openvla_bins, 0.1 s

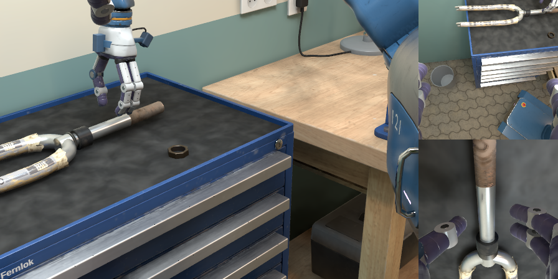R -182 -70 1209, -7 95 32, 72 27 -64, 48, tips 0 -33 145, 12 31 147, -12 32 146. L -159 -94 536, -33 43 84, 84 -28 47, 126, tips 0 75 145, 12 -74 147, -12 -74 147. Camera 1474, -2 -91 -42

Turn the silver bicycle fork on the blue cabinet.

140 122 138 148 137 111 97 128 128 128 128 128 128 128 128 128 128 128 128 128 128 128 255 128 128 128 128 128 128 128 128 128
